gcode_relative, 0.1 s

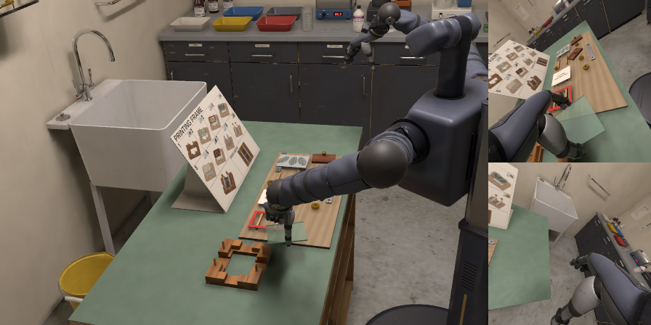R 537 -246 293, 0 0 -100, 100 0 0, 96, tips 15 -12 123, 21 106 124, 4 106 125, -13 107 122, -28 104 102. L 246 434 74, 0 -1 -100, -79 62 -1, 78, tips 15 -1 124, 24 -94 125, 7 -94 125, -10 -42 56, -22 -41 51. Base. Camera -607 1228 966, 68 -54 -50, -65 -75 -8

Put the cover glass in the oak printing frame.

T2 G91 G1 X5.3 Y15.2 Z0.8 A-0.1 B-0.4 C8.1 S63.6
